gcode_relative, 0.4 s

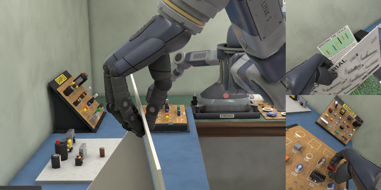R 521 -562 54, 3 2 -100, 97 24 3, 18, tips 14 30 124, 23 63 125, 6 63 125, -10 42 59, -22 41 53. L 170 715 377, -3 -10 -99, -97 -24 5, 0, tips 15 -40 123, 21 -52 125, 3 -50 124, -13 -48 122, -28 -50 109. Base. Camera 7 1209 531, 30 -93 -22, -95 -30 -3

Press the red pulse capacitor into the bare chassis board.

T1 G91 G1 X-0.8 Y1.0 Z-0.2 A0.0 B0.0 C0.0 S18.8
T1 M100 (ring) 0.1 -0.3 2.6
T1 M100 (little) -0.2 -0.2 2.7
